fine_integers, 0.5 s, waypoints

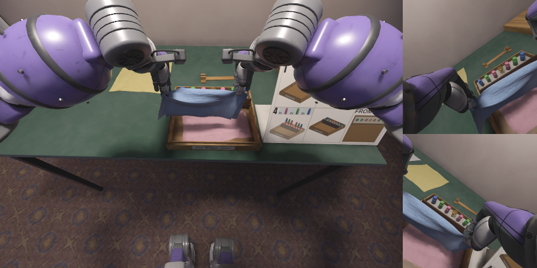R 504 -108 987, 0 0 -100, 100 1 0, 0, tips 16 33 124, 22 46 124, 5 46 125, -12 47 122. L 502 99 988, 1 0 -100, -100 -1 -1, 0, tips 17 -38 124, 21 -50 125, 3 -46 125, -12 -47 122. Base. Head 0 58. Camera 157 -1 1295, 53 0 -85, 0 -100 0
50448,-10795,98720,22039,22366,73,0,1566,3272,12369,2190,4619,12429,498,4578,12492,-1239,4724,12175,50215,9939,98780,-22282,22087,-140,0,1655,-3812,12430,2142,-4983,12547,258,-4557,12521,-1236,-4709,12168,0,0,0,-13,10129

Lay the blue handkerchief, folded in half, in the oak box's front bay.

50451,-10716,98681,22175,22301,-17,0,1773,5970,11270,1909,3161,11696,500,3799,12048,-1239,4718,12176,50227,10060,98716,-22236,22101,26,0,1868,-6652,11138,1950,-3182,11751,466,-3815,12097,-1237,-4717,12173,-95,-2208,32,-1,10126
